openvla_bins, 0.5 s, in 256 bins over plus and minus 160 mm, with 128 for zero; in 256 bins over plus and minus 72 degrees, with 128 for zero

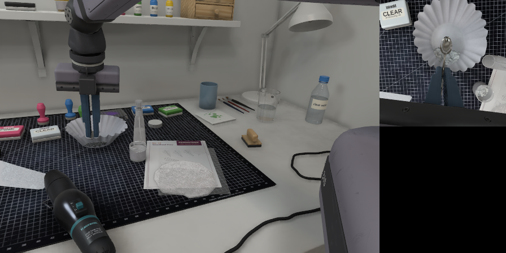R -242 11 666, -14 84 53, 97 0 26, 6. Camera 356, 5 -92 -40

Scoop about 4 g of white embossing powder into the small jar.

132 120 113 128 129 128 0
